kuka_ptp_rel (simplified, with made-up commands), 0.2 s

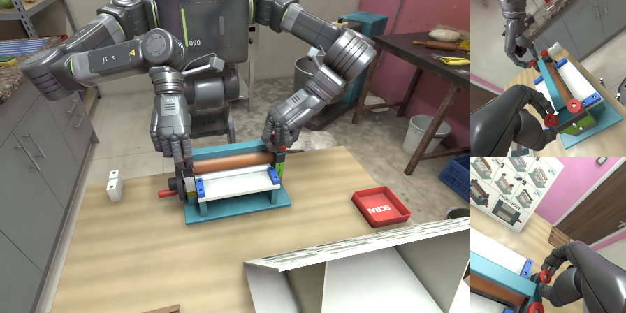R joints 76 36 -71 108 46 -92 70, 512 -125 1058, 0 0 -100, 100 -10 0, 18, tips 15 32 124, 23 65 124, 6 64 124, -10 41 64, -21 40 57. L joints 75 31 -62 77 99 -81 -48, 518 98 1058, 0 0 -100, -1 100 0, 18, tips 15 -31 123, 24 -65 125, 6 -64 124, -10 -41 63, -21 -40 57. Torso joints 365. Base. Camera 966 -114 1429, -75 17 -64, 23 97 -1

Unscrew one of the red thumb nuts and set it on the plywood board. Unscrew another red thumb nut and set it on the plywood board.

R: PTP_REL {A1 -0.56, A2 3.11, A3 1.13, A4 0.03, A5 4.32, A6 7.97, A7 -12.37}
R: GRIP(2.3)
R: SET_thumb({thumb_x 0.4, thumb_y 2.2, thumb_z -0.5})
R: SET_index({index_x -0.2, index_y -1.3, index_z -0.3})
R: SET_middle({middle_x 0.1, middle_y -1.2, middle_z 0.0})
R: SET_ring({ring_x 0.0, ring_y 0.1, ring_z -1.5})
R: SET_little({little_x 0.5, little_y 0.4, little_z -1.0})
L: PTP_REL {A1 -0.93, A2 3.08, A3 -0.45, A4 6.62, A5 -5.31, A6 5.84, A7 14.08}
L: GRIP(2.5)
L: SET_index({index_x -0.2, index_y 0.9, index_z 0.3})
L: SET_ring({ring_x 0.1, ring_y 0.0, ring_z -1.5})
